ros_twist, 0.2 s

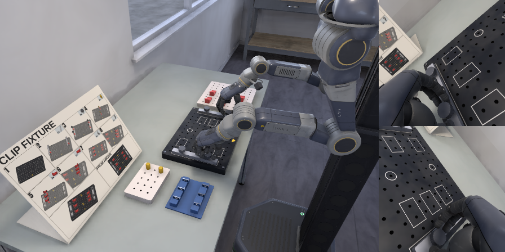R 387 -66 36, -1 -1 -100, 90 44 -1, 28, tips 15 25 124, 24 69 125, 6 68 125, -10 40 62, -21 39 57. L 387 237 35, -1 0 -100, -100 5 1, 29, tips 15 -25 124, 24 -69 125, 6 -69 126, -10 -40 62, -22 -40 58. Base. Camera 196 962 709, 28 -76 -59, -94 -35 1

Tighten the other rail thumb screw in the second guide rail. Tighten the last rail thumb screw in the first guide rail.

right_twist: {linear: {x: 0.002, y: 0.002, z: 0.001}, angular: {x: 0.03, y: 0.01, z: 1.60}}
right_gripper: {position: 0.028}
right_thumb: {thumb_x: 0.000, thumb_y: 0.000, thumb_z: 0.000}
right_index: {index_x: 0.000, index_y: 0.000, index_z: 0.000}
right_middle: {middle_x: 0.000, middle_y: 0.000, middle_z: 0.000}
right_ring: {ring_x: 0.000, ring_y: 0.002, ring_z: 0.006}
right_little: {little_x: 0.000, little_y: 0.000, little_z: 0.000}
left_twist: {linear: {x: 0.000, y: -0.001, z: -0.002}, angular: {x: -0.01, y: -0.03, z: 1.58}}
left_gripper: {position: 0.029}
left_thumb: {thumb_x: 0.000, thumb_y: 0.000, thumb_z: 0.000}
left_index: {index_x: 0.000, index_y: 0.000, index_z: 0.000}
left_middle: {middle_x: 0.000, middle_y: 0.000, middle_z: 0.000}
left_ring: {ring_x: 0.000, ring_y: 0.001, ring_z: 0.007}
left_little: {little_x: 0.000, little_y: 0.000, little_z: 0.000}
cmd_vel: {linear: {x: 0.000, y: 0.000}, angular: {z: 0.00}}
